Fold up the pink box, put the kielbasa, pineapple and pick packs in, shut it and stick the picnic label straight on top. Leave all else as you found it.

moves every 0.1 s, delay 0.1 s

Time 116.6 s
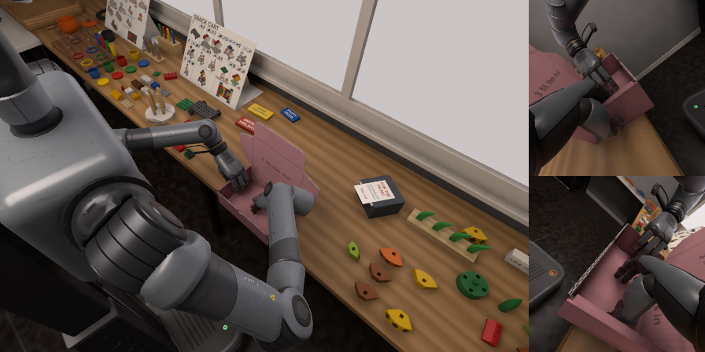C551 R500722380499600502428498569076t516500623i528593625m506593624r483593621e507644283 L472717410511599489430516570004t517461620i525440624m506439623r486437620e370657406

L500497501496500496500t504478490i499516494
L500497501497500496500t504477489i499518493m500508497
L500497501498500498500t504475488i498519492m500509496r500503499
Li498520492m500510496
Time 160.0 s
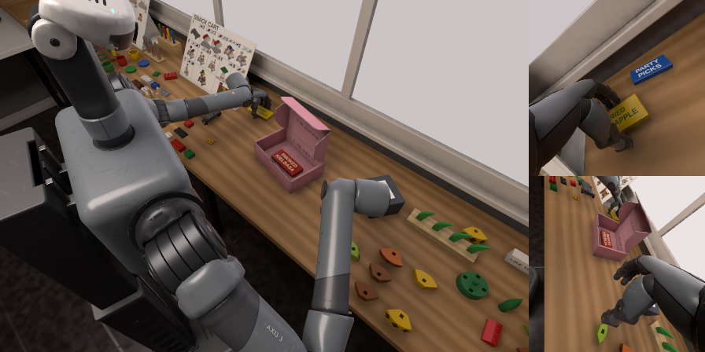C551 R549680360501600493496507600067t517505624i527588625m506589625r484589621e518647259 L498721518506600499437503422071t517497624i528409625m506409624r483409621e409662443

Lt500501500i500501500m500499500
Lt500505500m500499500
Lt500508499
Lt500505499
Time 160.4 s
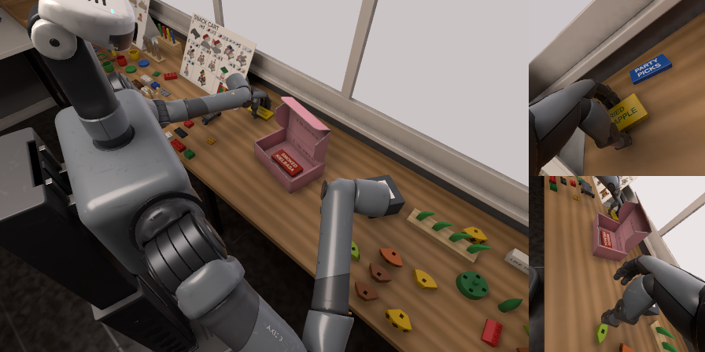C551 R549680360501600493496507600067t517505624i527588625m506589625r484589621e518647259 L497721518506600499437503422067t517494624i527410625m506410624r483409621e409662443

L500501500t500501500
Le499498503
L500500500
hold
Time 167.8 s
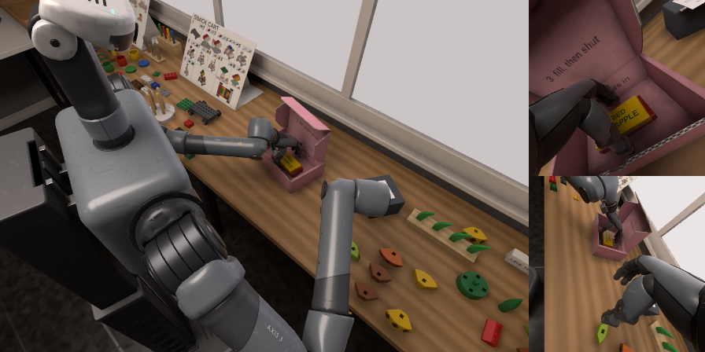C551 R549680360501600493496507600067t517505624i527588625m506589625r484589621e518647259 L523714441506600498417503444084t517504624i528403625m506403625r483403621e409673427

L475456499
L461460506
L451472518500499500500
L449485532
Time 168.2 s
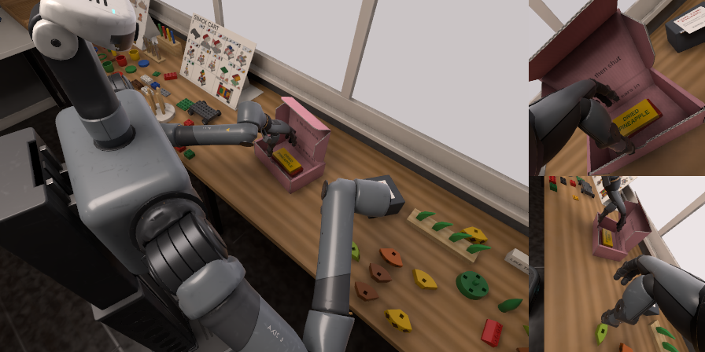C551 R549680360500600493496507600067t517505624i527588625m506589625r484589621e518647259 L513697442506600498417504444084t517504624i528403625m506403625r483403621e401671430

L454494544500499501500
L459499550500499501500
L462501552500499500500
L469502553500498500500
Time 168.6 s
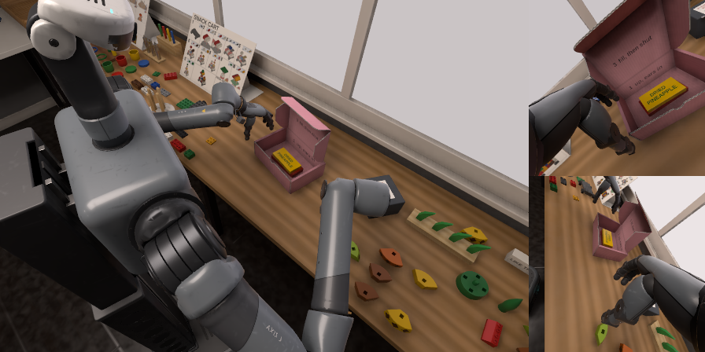C551 R548680360501600493496507600067t517505624i527588625m506589625r484589621e518647259 L493693459506600498418504443084t517504624i528403625m506403625r483403621e382663432

L482501553501498500500
L504501551501498500500
L528501549
L544501545500498500500
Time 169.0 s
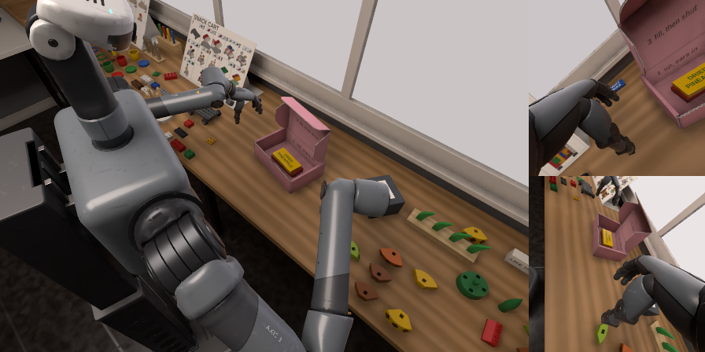C551 R548680360501600493496507600067t517505624i527588625m506589625r484589621e518647259 L485694479507600498419504441084t517504624i528403625m506403625r483403621e379657437

L551501540
L554505533501499500500
L557512526501499500500
L545512516
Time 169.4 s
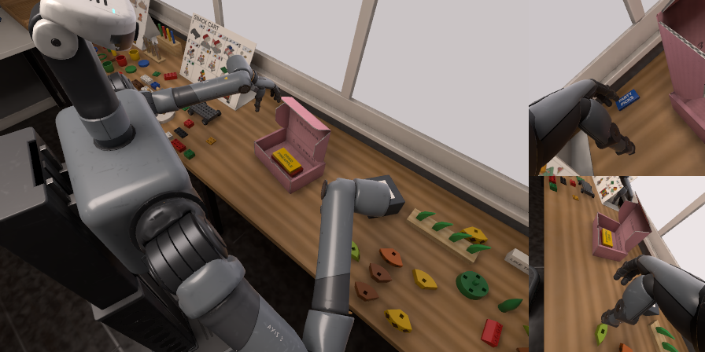C551 R549680360501600493496507600067t517505624i527588625m506589625r484589621e518647259 L507695500506600497420503440084t517504624i528403625m506403625r483403621e403657447

L522506506
L506502500
R498499500 L499500498
hold
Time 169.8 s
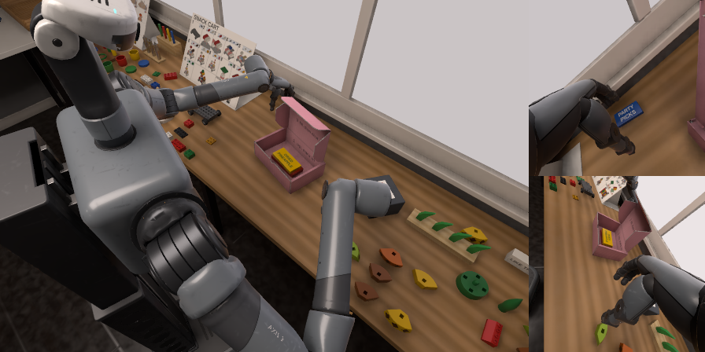C551 R549680360500600493496507600067t517505624i527588625m506589625r484589621e518647259 L519698504506600498421503439084t517504624i528403625m506403625r483403621e416656449

L501509500t500505500i501494500m500494500r499494500
L503526501t500511498i501489498m500488499r499491500
L503535502t500513496i501487496m500486497r499487497
R500500499 L503533503t500509496i501492496
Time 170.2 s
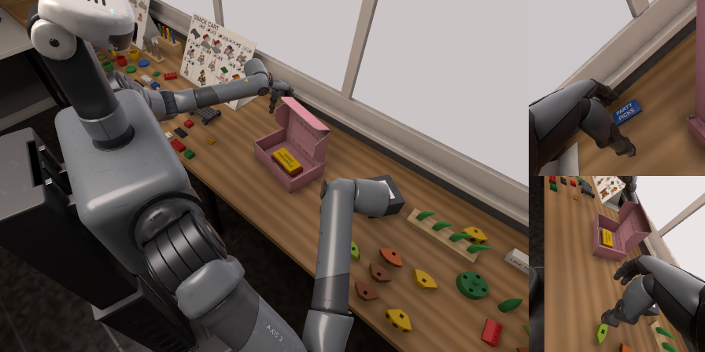C551 R549680360501600493496507600067t517505624i527588625m506589625r484589621e518647259 L519703504506600498421504439095t517509623i529397624m506397625r482397621e417658447

L504527504t500505497
L505521504t500502499i500496498
R500500500 L507515505i501495498r500499500
L508510506
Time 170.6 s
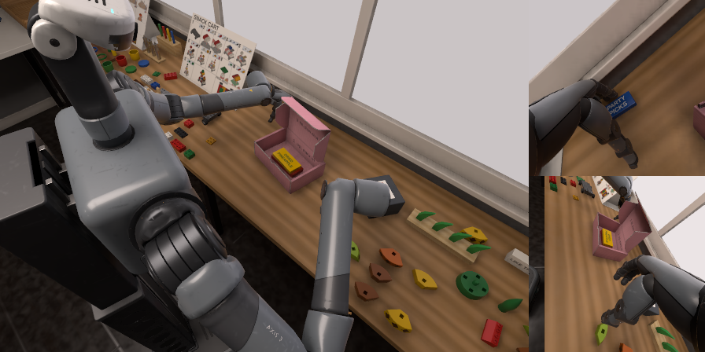C551 R548680360501600493496507600067t517505624i527588625m506589625r484589621e518647259 L521715506506600498421504439096t517518619i529392623m506388622r482389618e422659445

L507507506t500500499
L505507504i500500499
L503507502
L501508501
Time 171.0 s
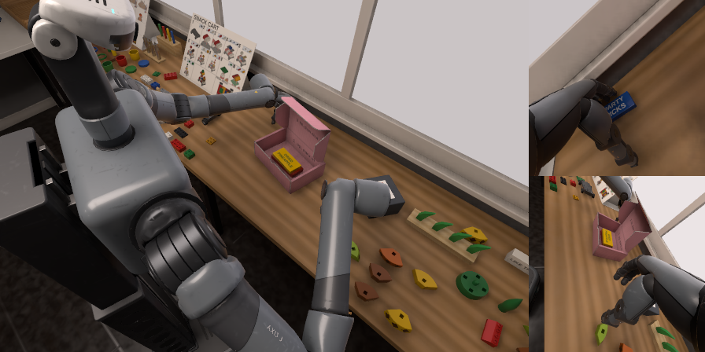C551 R549680360501600493496507600067t517505624i527588625m506589625r484589621e518647259 L525719508506600498421504439096t517518619i530388621m506388622r481388618e428658445

L501506501
L501503500
hold
hold
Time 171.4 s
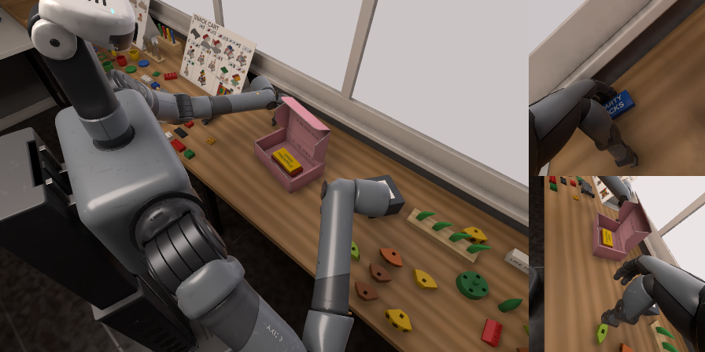C551 R549680360501600493496507600067t517505624i527588625m506589625r484589621e518647259 L525722509507600498421504439096t517518619i530389621m506388622r481388618e430658445

L499499500t500498501i500502501m500503501r500503502
Lt500493504i499507504m500508503r501508503
L500499500t500490505i499510504m500512503r501512502
L500499500t500489504i499511503m500511502r501512501
Lt500488502i499512501m500511500r501511500
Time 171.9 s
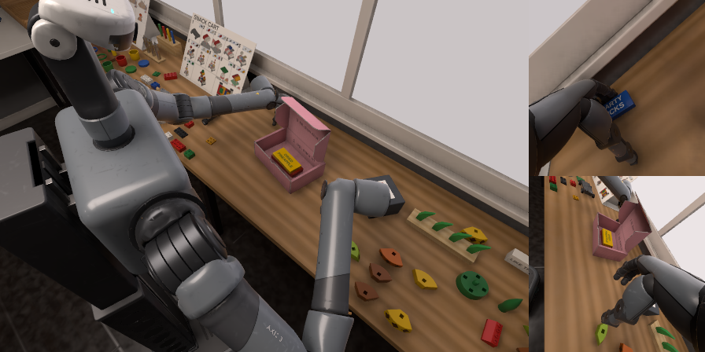C551 R549680360501600493496507600067t517505624i527588625m506589625r484589621e518647259 L525721509506600498421504439096t517515621i529394623m506394624r482395621e429658445

Lt500488501i499509499m500512500r501512500
L500501500t500488501m500512500r501513500
Lt500509497i499506499m500512500r501513500
L500502500t500507499i499510500m500511500r500505500
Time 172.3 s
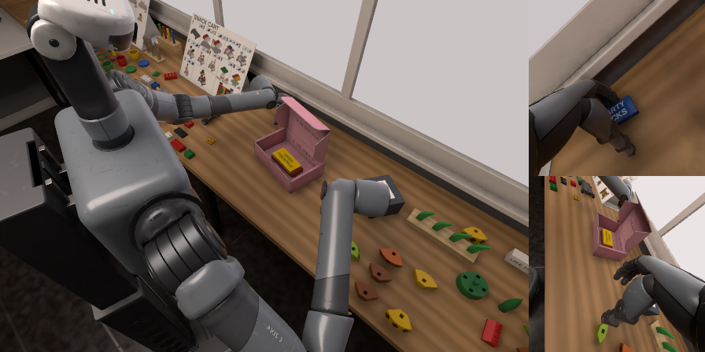C551 R548680360501600493496507600067t517505624i527588625m506589625r484589621e518647259 L525721509506600498421504439079t516504624i528409625m506409625r484410621e429658445

L500502500t500502500i500505500m500505500r500505500
Lt500490501i500505500m500505500
L498501499t500492501i500504500
Lt500490500
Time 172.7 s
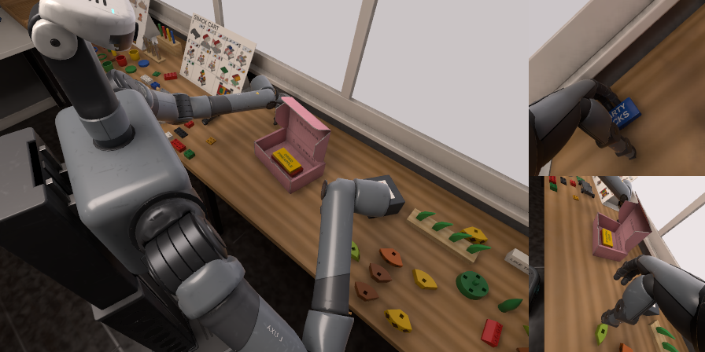C551 R549680360501600493496507600067t517505624i527588625m506589625r484589621e518647259 L525721509507600498421504439074t516507623i527416625m506417625r484418621e429658445

L500501500t500487501
Lt500486501
L500501501t501486500
Lt501496501i500502500m500501500
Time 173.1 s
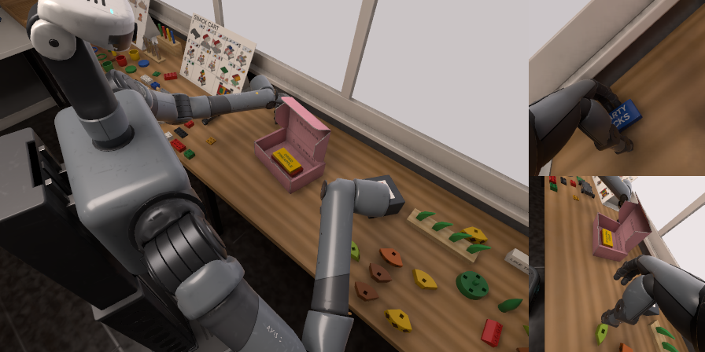C551 R548680360501600493496507600067t517505624i527588625m506589625r484589621e518647259 L524721508506600498421504439063t516500623i527420625m506420624r484419621e429658445

Lt501494501i500504500m500502500
L500502500t501491500i500506499m500503499
L499502500
Lm500502500
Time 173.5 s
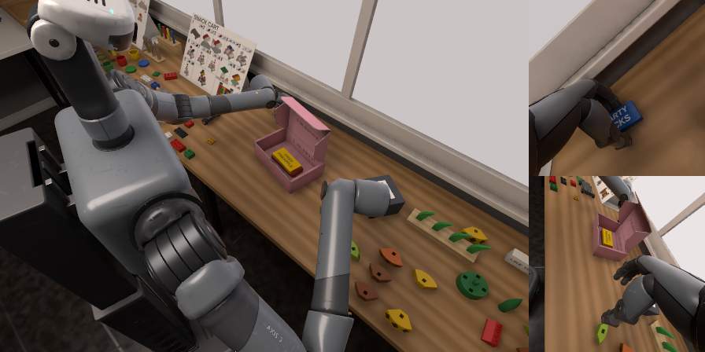C551 R548680360501600493496507600067t517505624i527588625m506589625r484589621e518647259 L524721508506600498421504439053t517492624i526424625m506421624r484419621e429658445

Lt500498500i500495501m500498501
Lt499499500m500497501
hold
Lt499497500i500504500m500503500r500503500
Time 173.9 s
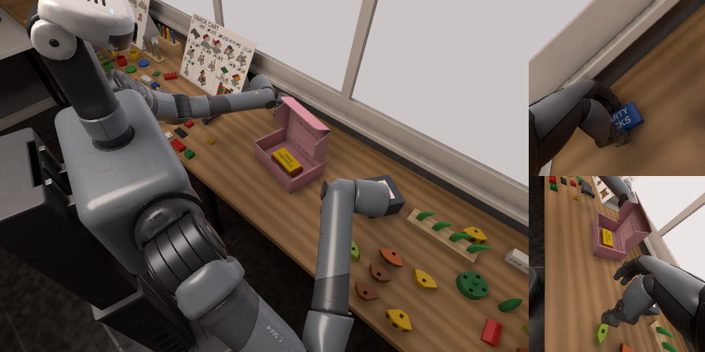C551 R548680360501600493496507600067t517505624i527588625m506589625r484589621e518647259 L524721508506600498421504439049t517487624i526422625m506421625r484419621e429658445

L499503500t500494500i499506500m500505500r500505500
L499504500m500505500
Li499506500m500505500r500505500
L500505501i500504500m500505500r500505500
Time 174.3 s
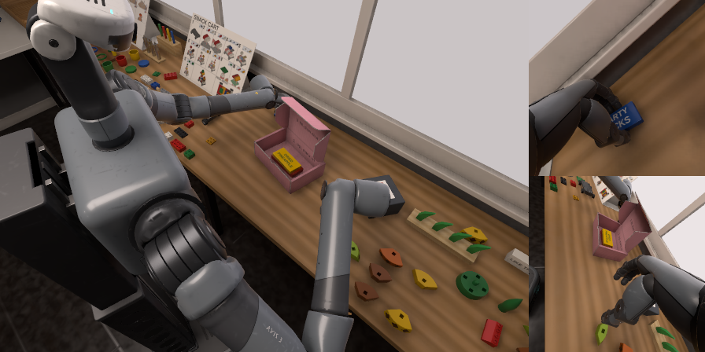C551 R548680360501600493496507600067t517505624i527588625m506589625r484589621e518647259 L524721508506600498421504439044t517486624i526426625m506425625r485423621e428658445

Lt500500499i500501500m500505500r500505500
Lt500496499i500503499m500500499r501507500
Lt500492499i500505499m500500499r500504500
Lt500487499i499507498r500501500
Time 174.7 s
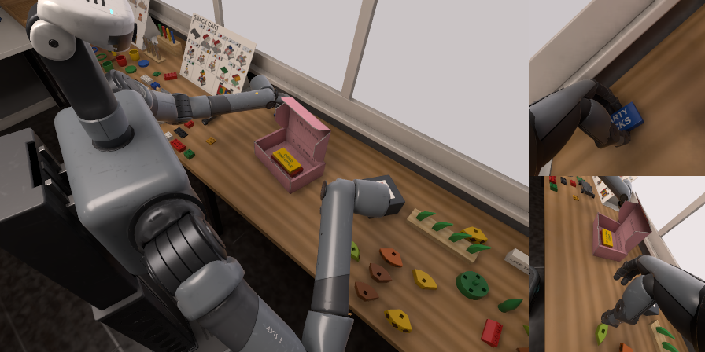C551 R548680360501600493496507600067t517505624i527588625m506589625r484589621e518647259 L524721508506600498421504439043t517487623i526428625m506428625r485428621e429658445

Lt500486499m500502500r500501500
L499503500
L499498500
L497491499
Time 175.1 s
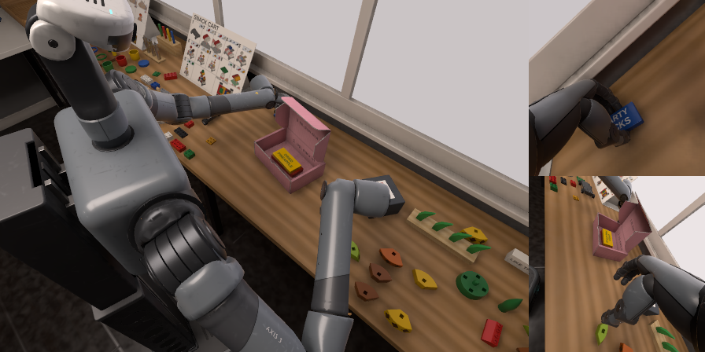C551 R548680360501600493496507600067t517505624i527588625m506589625r484589621e518647259 L524721508506600498421504439041t517486623i526430624m506428624r485429621e429658445

L495478497
L492467494t501488499
L488463492e475496507
L485464490e473496507
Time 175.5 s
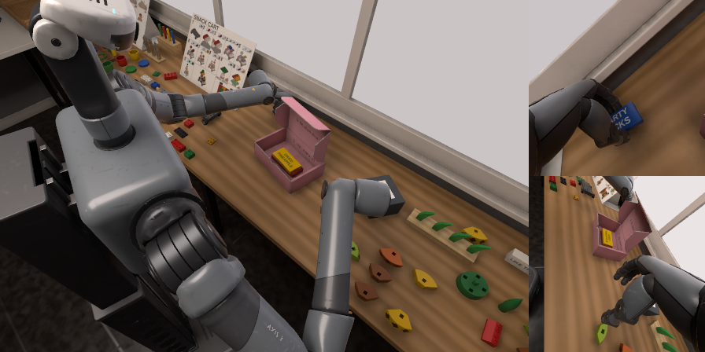C551 R549680360500600493496507600067t517505624i527588625m506589625r484589621e518647259 L522712507507600498421504439040t517485624i526429624m506428624r485428622e423659446

L483467489500500500500e473497505
L483472489
L489483493
L496494497
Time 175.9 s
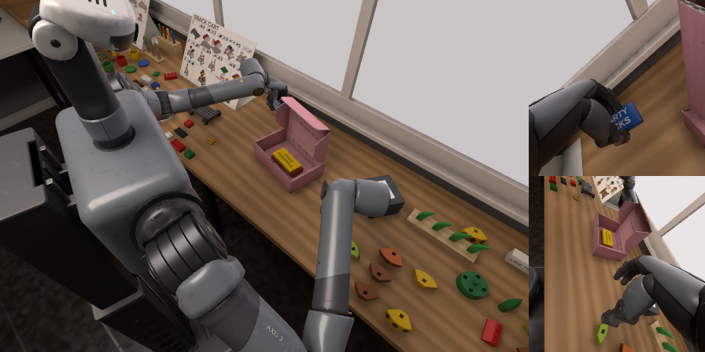C551 R549680360500600493496507600067t517505624i527588625m506589625r484589621e518647259 L515698502507600499421505439040t517485624i526429624m506428624r485428622e411657448

hold
hold
hold
hold
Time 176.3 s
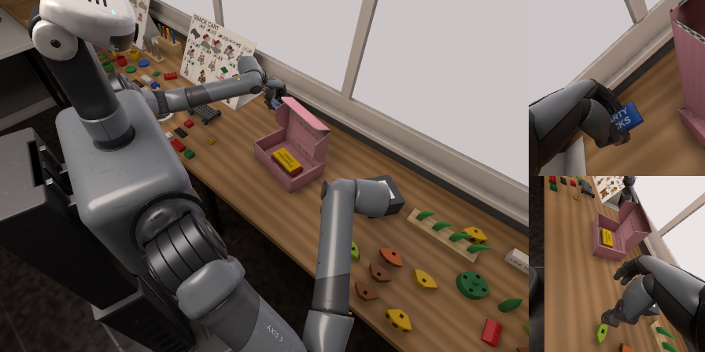C551 R549680360501600493496507600067t517505624i527588625m506589625r484589621e518647259 L514697502507600499421504439040t517485624i526429624m506428624r485428622e409657448

L479497485
L459494470
L450493464500501500500
R498499500 L449493463
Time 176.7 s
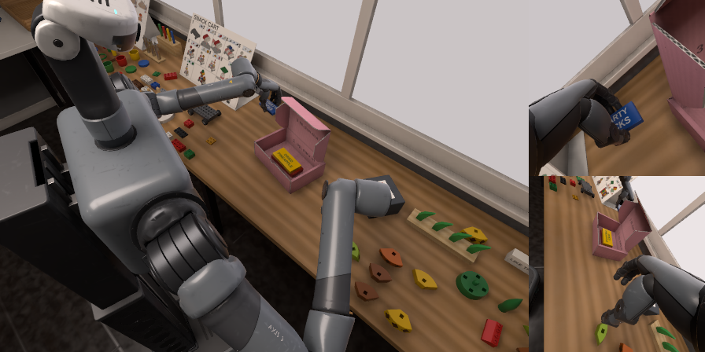C551 R549680360500600493496507600067t517505624i527588625m506589625r484589621e518647259 L505696495507600499421504439040t517485624i526429624m506428624r485428622e399658446

L453495461500502501500
R501500500 L462497458499502501500
L488499453499502501500
L516502449499502501500
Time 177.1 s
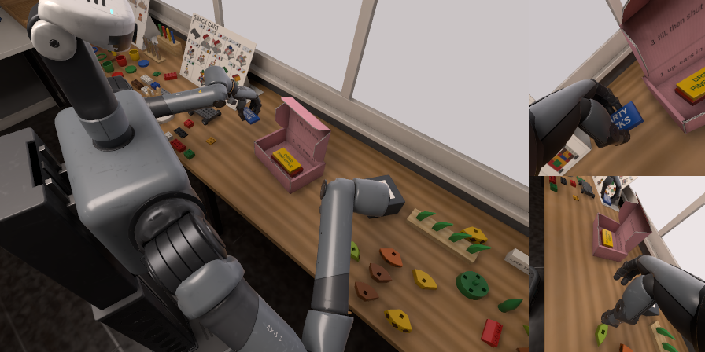C551 R548680360501600493496507600067t517505624i527588625m506589625r484589621e518647259 L485694479507600499419505441040t517485624i526429624m506428624r485428622e377657435

L531504449499502500500
L536505450500502500500
L538505453500502500500
L541504456499502500500
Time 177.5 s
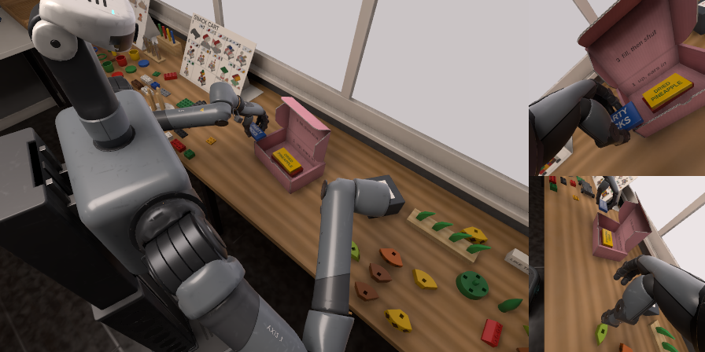C551 R549680360501600493496507600067t517505624i527588625m506589625r484589621e518647259 L495695457506600499418504443040t517485624i526429624m506428624r485428622e383664432

L546507464
L549512474
L544527489
L533539501m500503499r500503499e527504497
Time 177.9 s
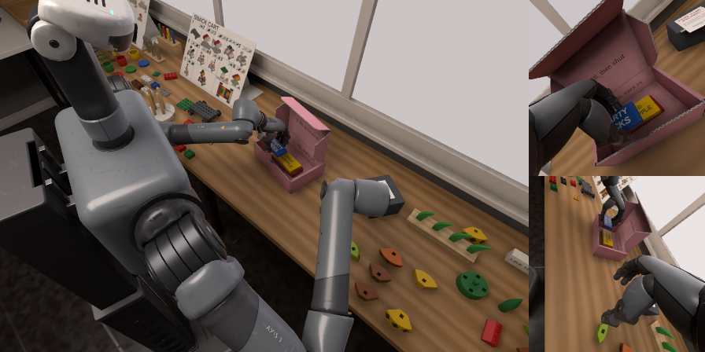C551 R548680360501600493496507600067t517505624i527588625m506589625r484589621e518647259 L512697442506600498417504444040t517485624i526429624m506428624r485428622e402671430

L517533505
L504519504
L498509501
L498505500
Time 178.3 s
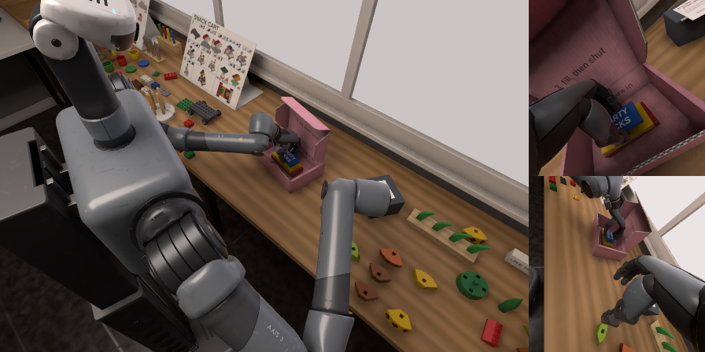C551 R549680360501600493496507600067t517505624i527588625m506589625r484589621e518647259 L524711441506600498417504445040t517485624i526429624m506428624r485429621e410673429

hold
hold
hold
Lt501491499i500504499m500502499r500502499
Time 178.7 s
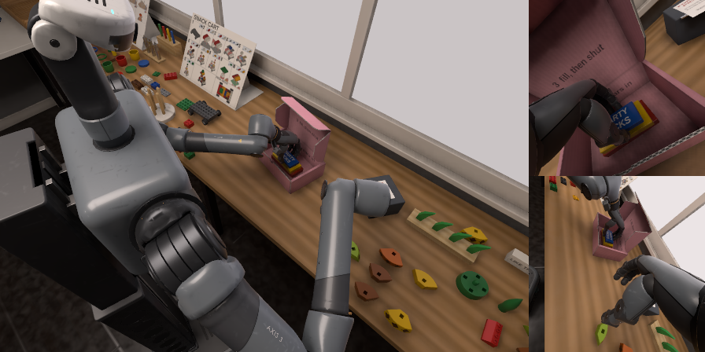C551 R549680360501600493496507600067t517505624i527588625m506589625r484589621e518647259 L524712441506600498417504445040t517485624i526429624m506428624r485429621e410673428

Lt500497500i500501500m500501500r500501500
Lt500501500i500499500m500499500r500499500
Lt500501500i500499500m500498500r500498500
Lt500502500i500498500m500498500r500498500
Lt500502500i500498500m500497500r500497500
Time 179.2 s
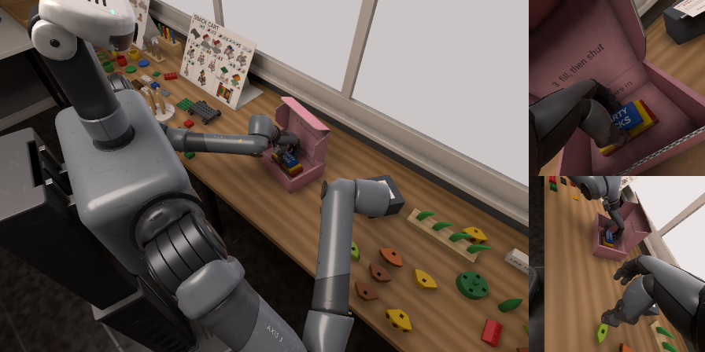C551 R549680360501600493496507600067t517505624i527588625m506589625r484589621e518647259 L524712441506600498417504444044t517487624i526427625m506427624r485427621e409673428

Lt500505500i501493500m500493500r499493500
Lt500510499i501488500m500488500r499487500
Lt499510499i501489500
Lt499505500
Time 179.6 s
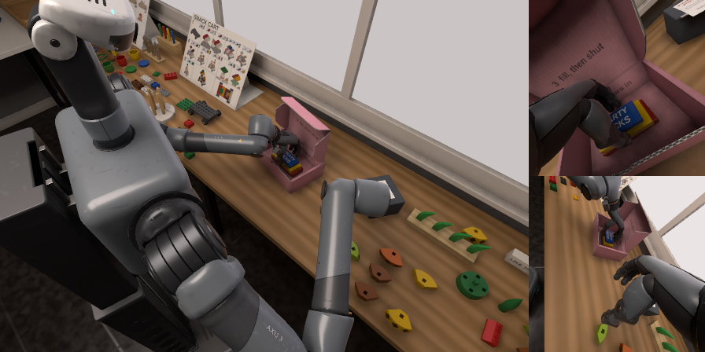C551 R549680360501600493496507600067t517505624i527588625m506589625r484589621e518647259 L524712441506600498417504444059t517494623i527418625m506418624r484418621e409673428

Lt500498500
hold
L500496500
L499478499
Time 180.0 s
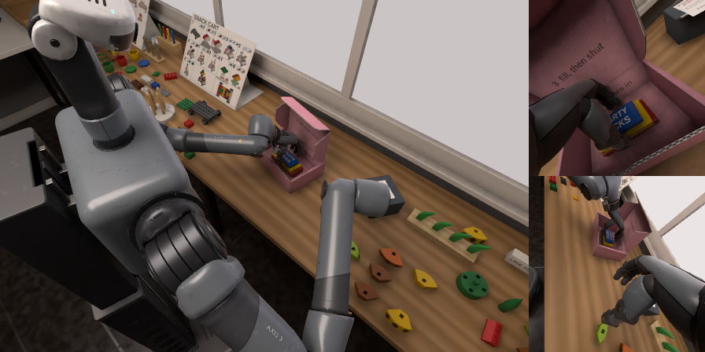C551 R549680360501600493496507600067t517505624i527588625m506589625r484589621e518647259 L524712441506600498417504444064t517495623i527414625m506414624r484413621e409673428

L498462498
L498471499
L499490500
L500499500
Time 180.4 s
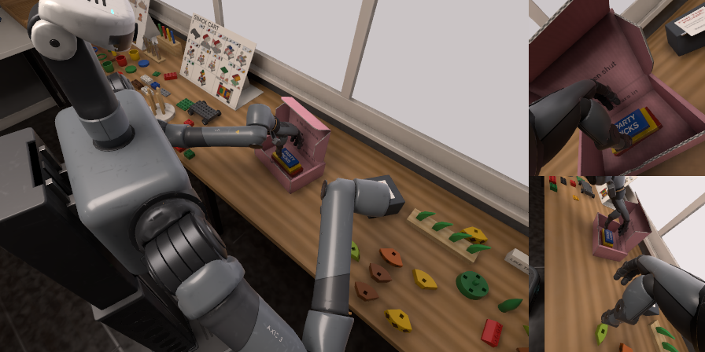C551 R549680360501600493496507600067t517505624i527588625m506589625r484589621e518647259 L523701441507600498417504444063t517494623i527414625m506414624r484413621e410672430

hold
L498497500501500500500t500495500i500503500m500503500r500503500
L485482498504500500500t500493500i499505500m500505500r500505500
L472465496507500499500i499505500
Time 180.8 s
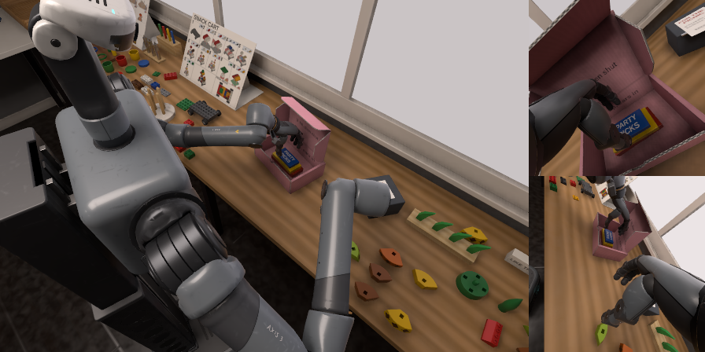C551 R549680360500600493496507600067t517505624i527588625m506589625r484589621e518647259 L522700441506600499417505444060t517492623i527415625m506415624r484415621e410672430

L470455492507500496500t500498500i500501500m500500501r500504500e476494504
L475450490506499493500t500495500i500503500m500501500e479494503
L485447495506499493500t500499500i500502500m500502500r500502500
L494446502505500493500t500496500i500503500m500502500
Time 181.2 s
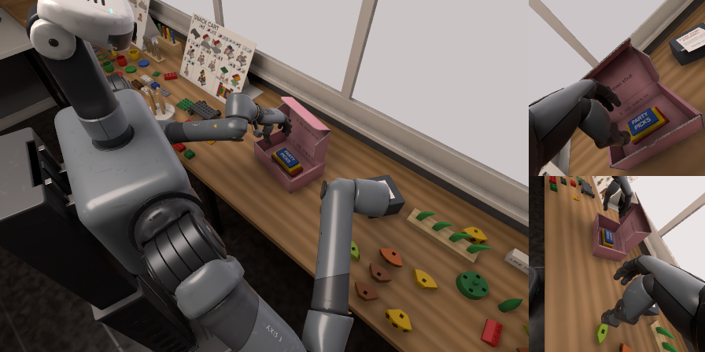C551 R548680360501600493496507600067t517505624i527588625m506589625r484589621e518647259 L511682438513599508418515445052t517487623i527419625m506418625r484419621e400670431

L504448510504500495500t500501500i500501500m500502500
L513451516502500497500
L526465519498500503500i500499500
L538481519493500509500
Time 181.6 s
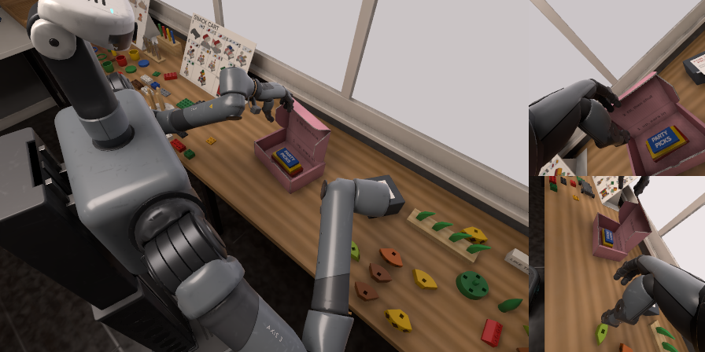C551 R548680360501600493496507600067t517505624i527588625m506589625r484589621e518647259 L514658443520597513419524446049t517486623i526421625m506420624r484420621e407667436

L548491516490500513500
L551495512490500514500
L533498505494500509500
L511499501
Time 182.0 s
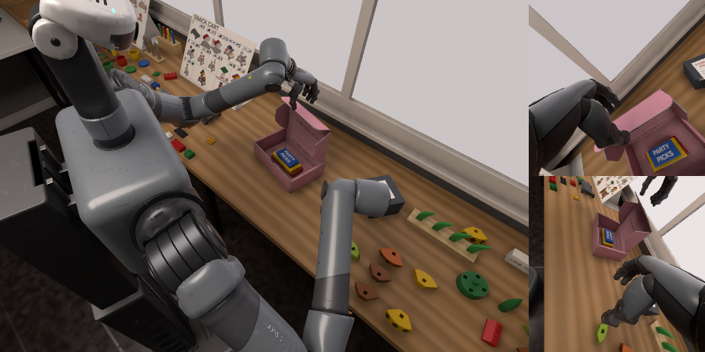C551 R549680360501600493496507600067t517505624i527588625m506589625r484589621e518647259 L533654448501600500417501444049t517486623i527420625m506420624r484420621e435659442

hold
hold
L498501501
L501501500
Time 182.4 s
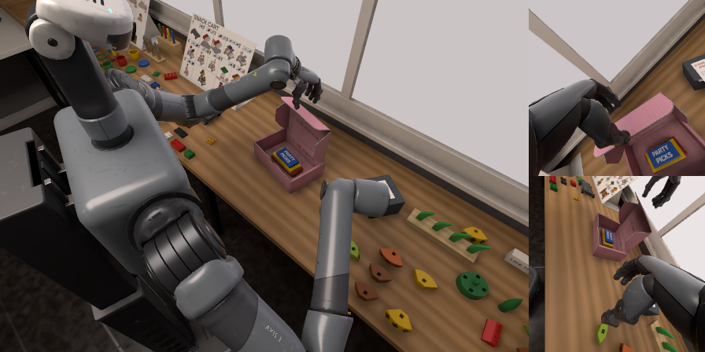C551 R548680360501600493496507600067t517505624i527588625m506589625r484589621e518647259 L533654448500600500417500444049t517486623i527420625m506420624r484420621e439657442

L502501499
L501501499
hold
L500500500
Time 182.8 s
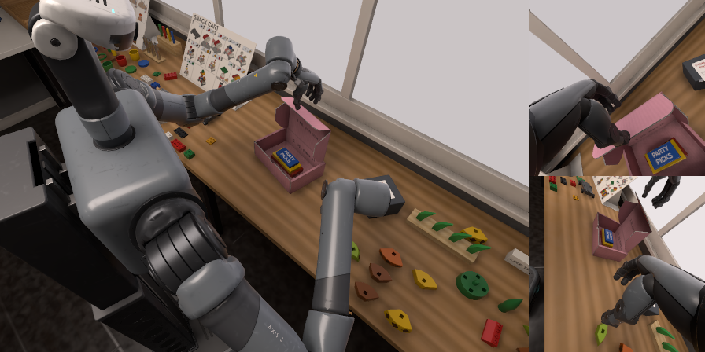C551 R549680360501600493496507600067t517505624i527588625m506589625r484589621e518647259 L534654448500600500417500444049t517486623i527420625m506420624r484420621e438657442

hold
hold
L505509503495500509500
L509518507489500516500
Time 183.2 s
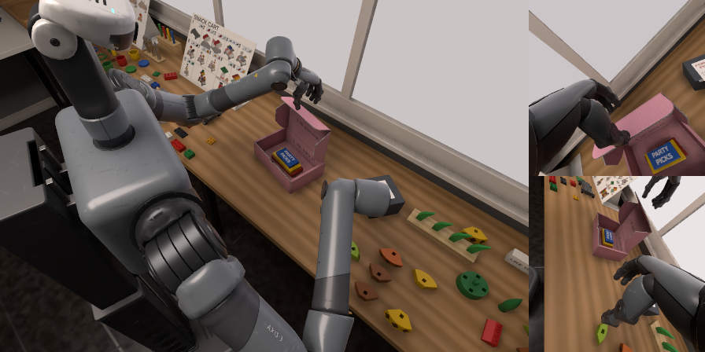C551 R549680360501600493496507600067t517505624i527588625m506589625r484589621e518647259 L534654448500600500417500444049t517486623i527420625m506420624r484420621e439657442

L512521508487500519500
L511522507487500519500
L506523504489500516500
L501523501491500513500
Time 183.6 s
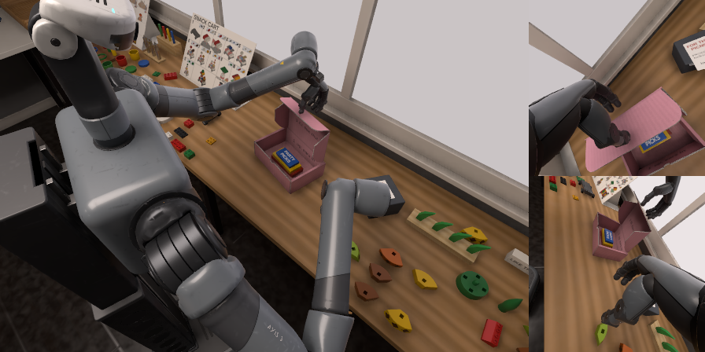C551 R549680360501600493496507600067t517505624i527588625m506589625r484589621e518647259 L538664451470593480422464448050t517487623i527420625m506420624r484420621e450651441

L497521498493500510500
L495518497496500506500
L491515494501500498500t499498501
L486512491506500491500e470523502
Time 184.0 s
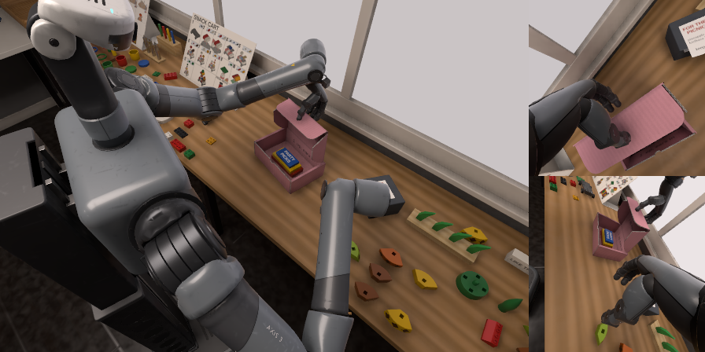C551 R549680360501600493496507600067t517505624i527588625m506589625r484589621e518647259 L537672449459587473428451452051t517488623i527420625m506420624r484420621e455649439

L482510489509500487500t500496501
L481510488510500486500
L480513487511500484500t500495500
L479515487513500481500
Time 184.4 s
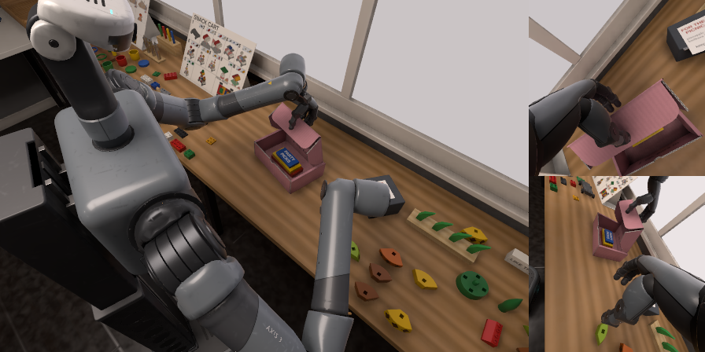C551 R548680360501600493496507600067t517505624i527588625m506589625r484589621e518647259 L530676445476596484420472447050t517487624i527420625m506420624r484420621e441659439

L478515486514500480500t500498499i500501500r500502500
L477516485514500481500t501496499i500504500m500502500r501506500
L480516487512500482500t500496499
L484516489511500484500t500494500i500505500m500504500r500501500
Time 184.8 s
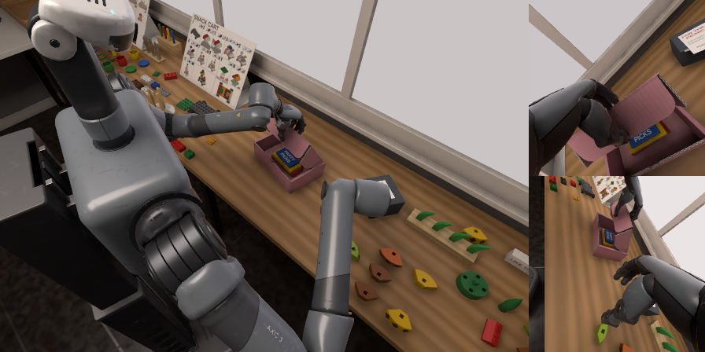C551 R549680360500600493496507600067t517505624i527588625m506589625r484589621e518647259 L522683440505600504417506444049t517486624i527420625m506420625r485423621e417669435

L486517490511500485500t500495500i500503500m500502500
L486518491511501484500t500497500
L486521491511501483500t500498500i500502500
L487523491512500482500t500499500e461501473
